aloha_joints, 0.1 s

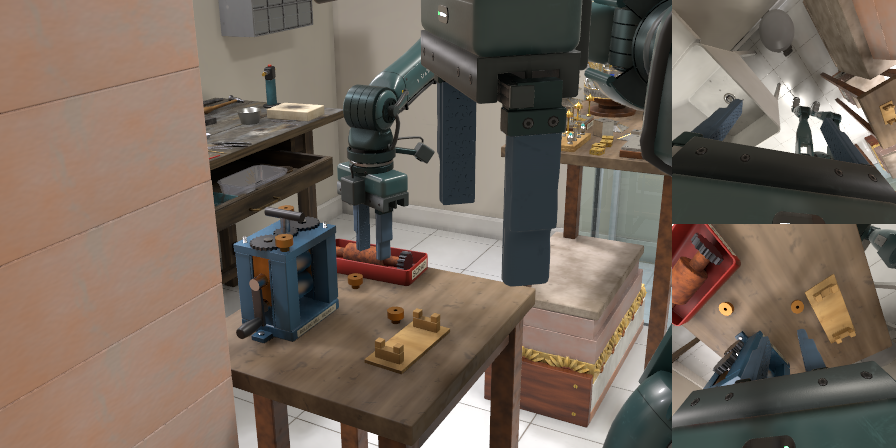R joints 93 66 -110 111 -96 73 18, 409 -311 119, 1 0 -100, -48 88 -1, 38. L joints -27 132 34 84 126 -93 17, 455 382 414, 0 0 -100, 0 -100 0, 110. Torso joints 418. Base. Camera 577 769 561, -10 -93 -35, -99 12 -4
[-0.476, 2.302, 0.585, 1.463, 2.204, -1.618, 0.292, 1.00, 1.628, 1.147, -1.923, 1.946, -1.670, 1.281, 0.314, 0.34, 0.418, 0.000, 0.000, 0.000]

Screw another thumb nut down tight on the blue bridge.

[-0.477, 2.301, 0.585, 1.465, 2.203, -1.616, 0.293, 1.00, 1.595, 1.124, -1.994, 1.967, -1.728, 1.196, -0.084, 0.34, 0.418, 0.000, 0.000, 0.000]
